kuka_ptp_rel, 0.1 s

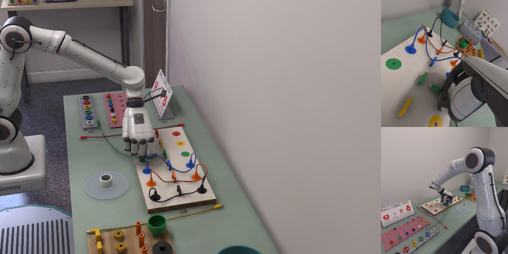R joints 9 11 110 -63 74 84, 547 -207 25, -1 0 -100, -4 -100 0, 0, tips 26 58 155, 28 74 156, 9 64 89, -15 61 79, -31 59 72. Torso joints 333. Base. Camera 301 -1518 1002, 26 81 -53, 96 -28 4

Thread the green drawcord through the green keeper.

PTP_REL {A1 0.08, A2 0.26, A3 -0.32, A4 0.09, A5 0.05, A6 -0.31}
